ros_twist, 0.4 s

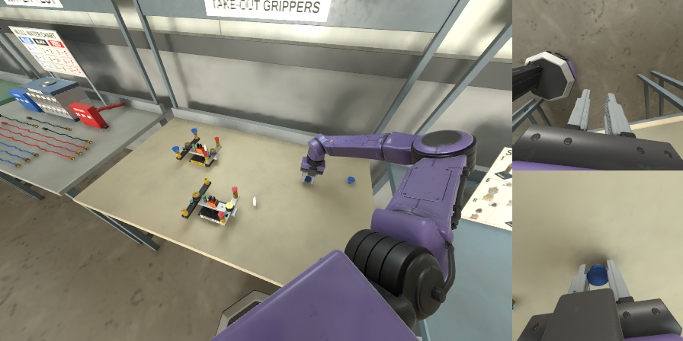R 438 -508 30, 0 0 -100, 70 71 0, 32. L 351 429 221, 0 0 -100, 96 27 0, 26. Base. Head -30 48. Camera 119 -40 669, 58 -33 -75, -50 -87 0

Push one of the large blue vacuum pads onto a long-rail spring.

right_twist: {linear: {x: 0.077, y: 0.173, z: 0.080}, angular: {x: 0.00, y: 0.00, z: -0.04}}
right_gripper: {position: 0.022}
left_twist: {linear: {x: 0.000, y: 0.000, z: 0.000}, angular: {x: 0.00, y: 0.00, z: 0.00}}
left_gripper: {position: 0.026}
cmd_vel: {linear: {x: 0.000, y: 0.000}, angular: {z: 0.000}}
head: {pan: 0.00, tilt: 0.00}
